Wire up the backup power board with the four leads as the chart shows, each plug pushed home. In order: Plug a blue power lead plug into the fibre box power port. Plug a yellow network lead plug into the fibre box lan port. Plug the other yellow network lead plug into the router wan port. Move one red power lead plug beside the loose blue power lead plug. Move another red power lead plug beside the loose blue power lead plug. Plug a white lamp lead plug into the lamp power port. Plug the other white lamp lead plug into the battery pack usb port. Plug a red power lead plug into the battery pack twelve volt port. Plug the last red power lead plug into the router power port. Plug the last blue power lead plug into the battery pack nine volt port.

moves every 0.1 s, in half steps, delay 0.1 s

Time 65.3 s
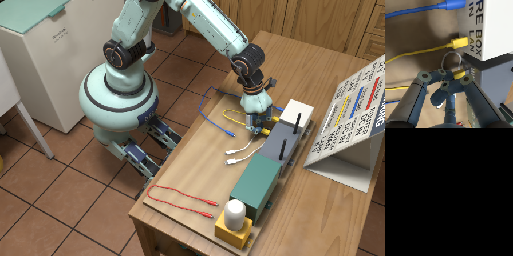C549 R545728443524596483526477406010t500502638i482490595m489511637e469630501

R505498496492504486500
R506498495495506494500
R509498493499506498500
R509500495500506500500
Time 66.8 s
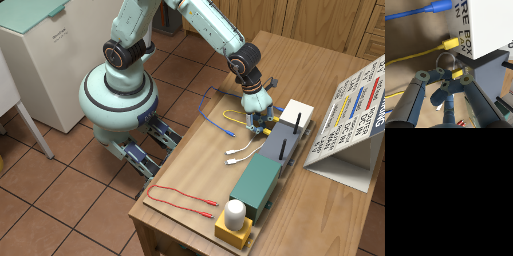C549 R547728442530593477518471406008t500498639i482490595m488508637e467629503

R504502489
R507500487500496500500
R510500487500494500500
R514500486499494498500
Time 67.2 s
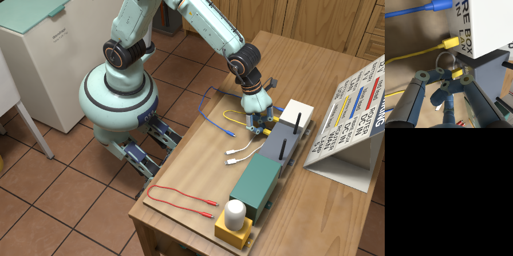C549 R547728441530593478520471406008t500498639i482490595m488508638e467629502

hold
hold
hold
Rt500494499m496503499
Rt500493501m495503500
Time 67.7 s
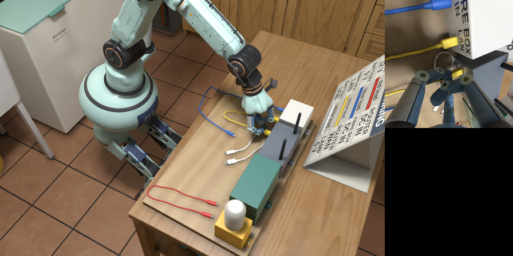C549 R547728441530593478521471407008t500498639i482490595m488507638e468630502

Rt500493501m491506505
Rt500493501m493510505
Rt500493501m495512504
Rt500493501m499503503
